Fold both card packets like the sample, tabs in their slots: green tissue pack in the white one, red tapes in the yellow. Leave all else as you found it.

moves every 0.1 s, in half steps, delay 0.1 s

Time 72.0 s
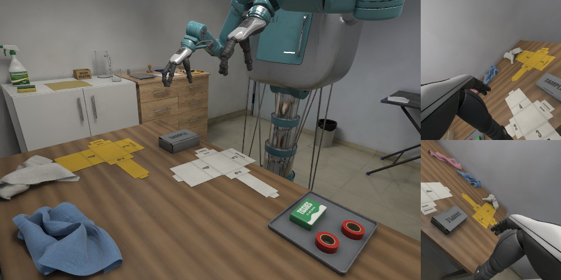C524 R469552512500600500428500431096t515488623i521606624m504606625e515525593 L520527439500600500572500569096t515512623i521394624m504394625e589481404

hold
Rm500498500
Ri498500500m500481499
Ri496500500m500456485
Ri495500500m501446462
Rm502460457
Ri498500500m502483470
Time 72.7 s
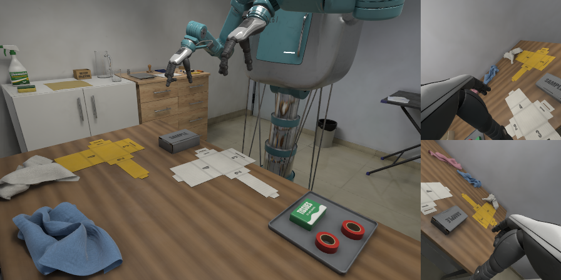C524 R469552512500600500428500431076t515488623i517605624m505552598e515525593 L520527439500600500572500569096t515512623i521394624m504394625e589481404

Rm501496488
Rm500499494
Rm500500495
R501500498
R501498492500496500500
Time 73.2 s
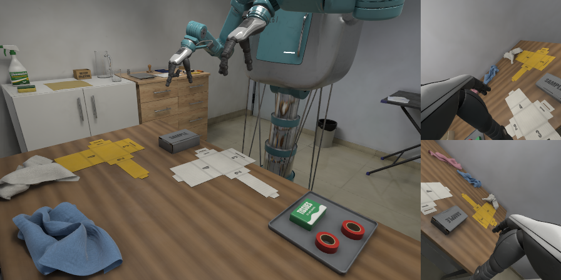C524 R469552512500600500428500431072t515488623i516605624m506544575e515525593 L520527439500600500572500569096t515512623i521394624m504394625e589481404

R504494480497488501500
R505488465497480501500
R508484454497474501500
R511480444497466503500
R516474438496460505500e449486476
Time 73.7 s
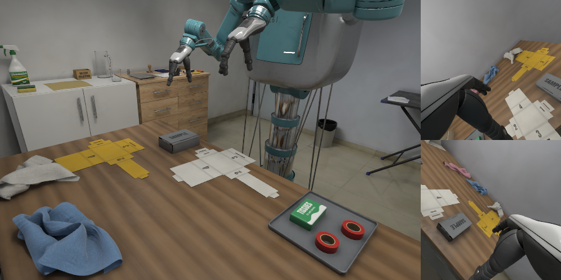C524 R470550504499600498440498420072t515488623i516605624m506544574e510524589 L520527440500600500572500569096t515512623i521394624m504394625e589481404

R517470434495454507500e440480472
R518466432495450507500e435476468
R519464435496448509500e434470466
R519462441498446510500e431462467
R516460448499444513500e431454467
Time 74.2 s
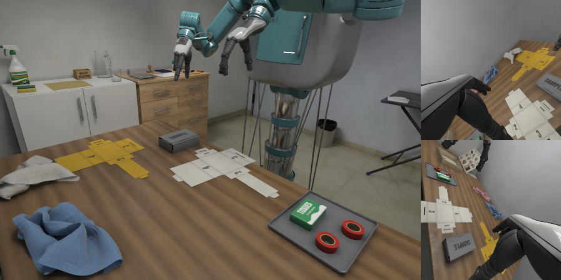C524 R475541486493600494480493402072t515488623i516606624m506544574e494519581 L520527439500600500572500569096t515512623i521394624m504394625e589481404

R512460458499446513500e434446470
R507458466499448513500e437438475
R499458474501452513500e442432479
R492458482501456513500e446430483
R487458489501462513500e453428488
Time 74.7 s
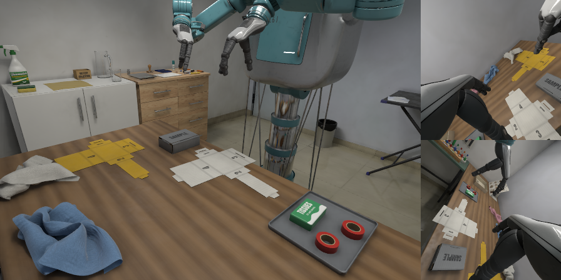C524 R476530476484598490528494404072t515488623i516606624m506544574e477504573 L520526439500600500572500569096t515512623i521394624m504394625e589481404

R481458495500466511500e461426495
R474456501501470509500e468426500
R471456504499476508500e475432503
R469456507497482507500e482438508
R469458507497486507500e487442512
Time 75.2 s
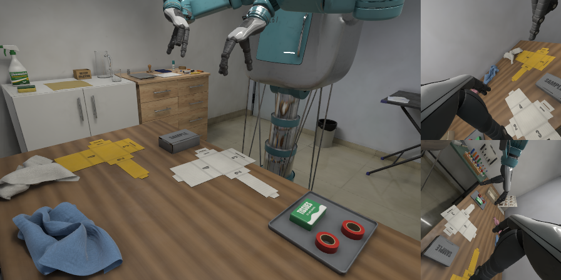C524 R470519476478596485553498415072t515488623i516606624m506544574e467485572 L520527439500600500572500569096t515512623i521394624m504394625e589481404

R470460510496488505500e491448512
R473462509496490505500e494454515
R475466509494494504500e498464516
R480472507495496502500e498470510
R483478506497496501500e499476508
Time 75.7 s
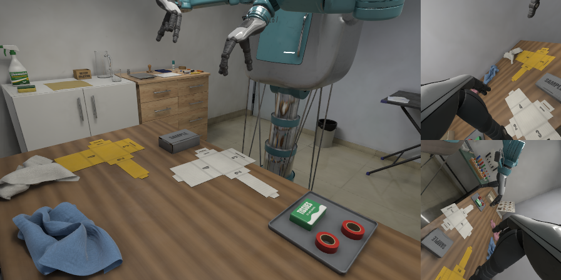C524 R462509478475594478561498420072t515488623i516606624m506544574e465472575 L520527439500600500572500569096t515512623i521394624m504394625e589481404

R488484504497498501500
R493492502
hold
hold
R500500500 L498496506
L488478530
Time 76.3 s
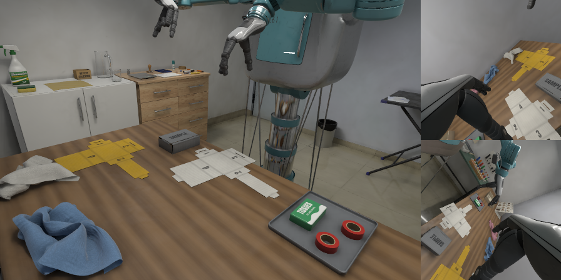C524 R460506478475594477562497421072t515488623i516606624m506544574e465469576 L520527439500600500572500569096t515512623i521394624m504394625e589482404

L476456555
L470444570e429462534
L470442572499500502500e424430539
L470444570e430408541
L472448566e439408545
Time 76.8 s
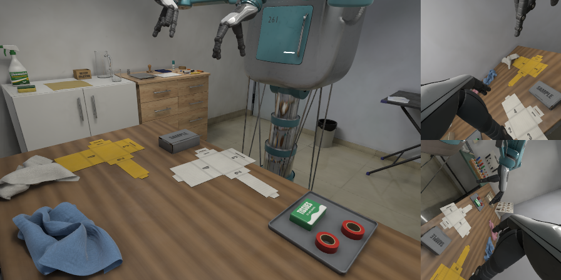C524 R460506479475594477562497421072t515488623i516606624m506544574e465469577 L515516453500600500572501569096t515512623i521394624m504394625e575473410

L483466543500498500500e465440529
hold
hold
hold
hold
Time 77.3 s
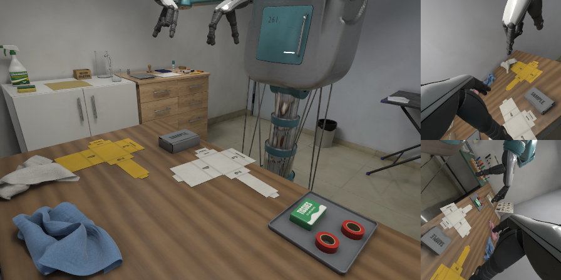C524 R460506479475594477562497421072t515488623i516606624m506544574e465469577 L511509462499600499571501570096t515512623i521394624m504394625e567461417

B502503499
B508513495
B517525489
B524536484
B529544481
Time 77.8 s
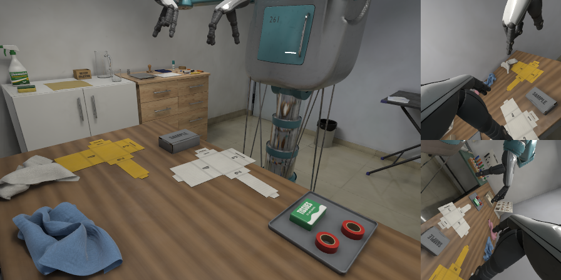C524 R461506475475594477560497420072t515488623i516606624m506544574e467469572 L511508458499600499573501569096t515512623i521394624m504394625e566461411

L499500497 B531546481
B529543482
B524535484
B516525489
B507512495
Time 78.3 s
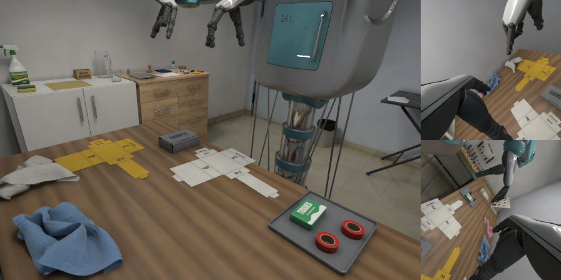C524 R462506455473594479555497416072t515488623i516606624m506544574e476469553 L511509434499600500577501563096t515512623i521394624m504394625e563461385

hold
hold
hold
hold
hold
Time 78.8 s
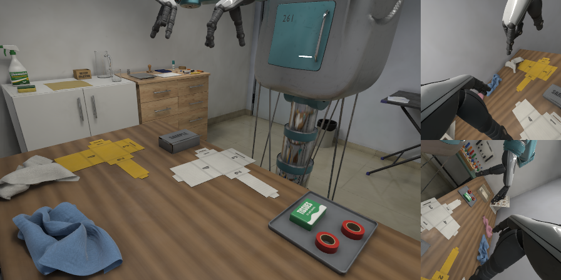C524 R462506454473594479554497416072t515488623i516606624m506544574e477469550 L511509433499600499578501563096t515512623i521394624m504394625e563461382

hold
hold
hold
hold
hold
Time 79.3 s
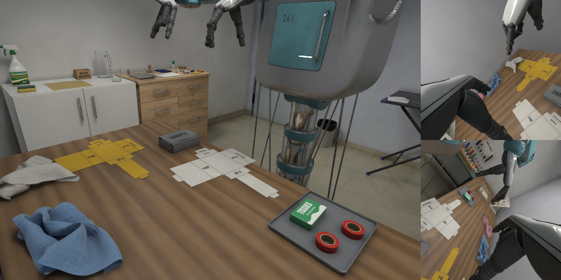C524 R462506453473594479554497416072t515488623i516606624m506544574e477469550 L511509432499600499578501563096t515512623i521394624m504394625e563461382

hold
R500506500e500512500 L500506500e500516500
R500516500e499528497 L500516500e498536499
R500526500e499540497 L500526500e496550499
R498532499e499546497 L500532500e496558500
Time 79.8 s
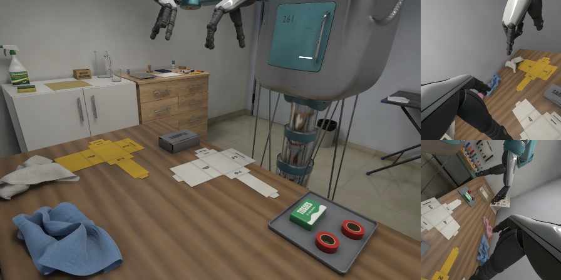C524 R463507453473594479554497416072t515488623i516606624m506544574e477472550 L511510432499600500578501563096t515512623i521394624m504394625e563464382

R500540500e499550497 L498538499e496564500
R500548500e499554497 L500548500e496568500
R500548500e498552499 L500548500e494564500
R500544500e496552499 L500544500e494562500
R500544500e496552499 L500544500e494562500
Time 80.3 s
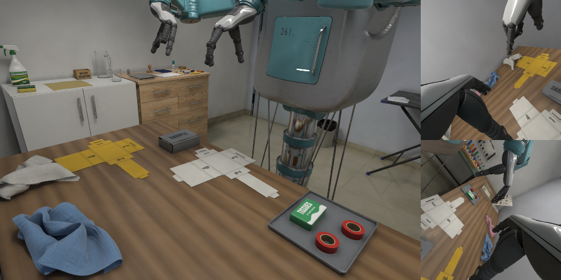C524 R462519453473594479554497416072t515488623i516606624m506544574e476485550 L511521432499600500578501563096t515512623i521394624m504394625e561481382

R500544500e496550499 L500544500e494560500
R500540500e496548499 L500540500e492556499
R498544499e494550498 L500544500e492560499
R498546499e494552498 L498546499e492558499
R500544500501500498500e494550498 L498544499501500498500e490552498
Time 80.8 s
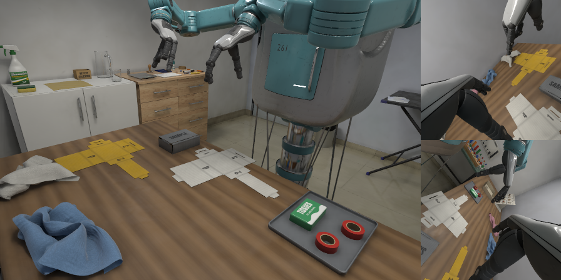C524 R462530453473594479554497416072t515488623i516606624m506544574e475499549 L511533432499600500578501563096t515512623i521394624m504394625e559497381

R500542500e494550498 L500542500e491546496
R500546500e496550499 L500544500e489542496
R500544500e496548500 L500544500e489536496
R500544500e496548500 L500544500e489534496
R500542500e496546500 L500542500e489532496
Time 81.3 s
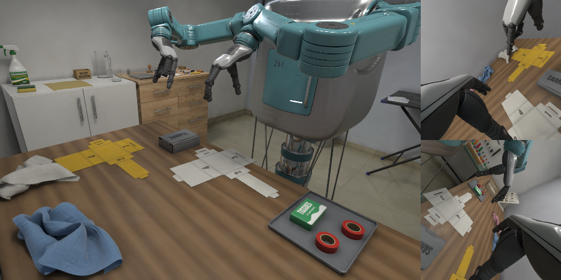C524 R462542453474594480554497416072t515488623i516606624m506544574e474512549 L511545432500600500578500563096t515512623i521394624m504394625e557509380

R500540500e494544500 L500540500e487532495
R500540500e494546500 L500542500e487534495
R500540500e494546498 L500540500e487532495
R500540500e494544500 L500540500e487530495
R500542500e494544500 L500540500e485530494
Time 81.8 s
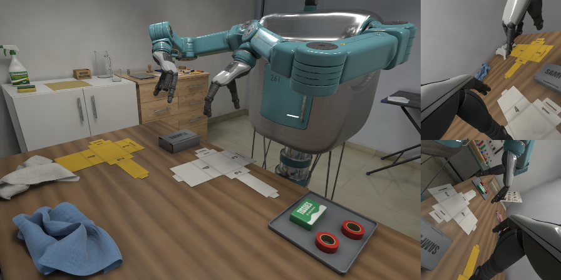C524 R462553453474594479554497416072t515488623i516606624m506544574e473524549 L511556432500600500578500563096t515512623i521394624m504394625e553518379

R500544500e494548500 L500544500e485534494
R500542500e494546500 L500542500e485532494
R500540500e494544500 L500540500e484530496
R500540500e494544500 L500540500e484530496
R500540500e494546500 L500540500e484530496
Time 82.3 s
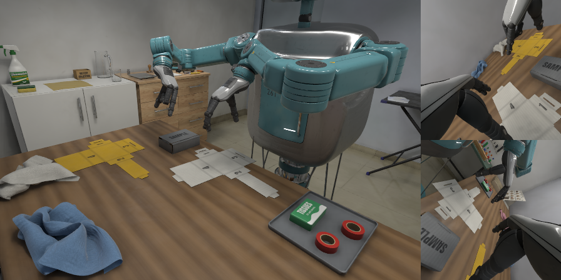C524 R462564453474594479554497416072t515488623i516606624m506544574e471536549 L511567432500600500578500563096t515512623i521394624m504394625e549526378

R500540500e494544500 L500540500e483528495
R502536501e494544500 L502536501e482528497
R502528501e492542499 L502528501e481526499
R500518500e494532498 L500518500e486518499
R500510500499500502500e496520499 L500510500499500502500e493508502
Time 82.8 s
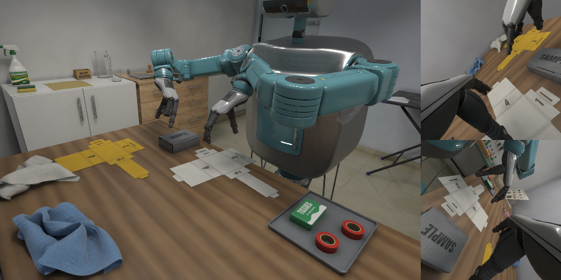C524 R462574453474594479554497416072t515488623i516606624m506544574e469548549 L511576432500600500578500563096t515512623i521394624m504394625e545534376

R502502501 Le497500501
hold
hold
hold
Re499494502
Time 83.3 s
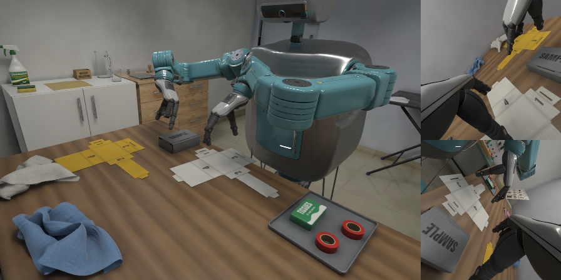C524 R463575453473594479554497416072t515488623i516606624m506544574e469550549 L511577432499600499578501563096t515512623i521394624m504394625e544534376

Re498476506
Re498464510
Re498460510
Re499464508
Re500468506
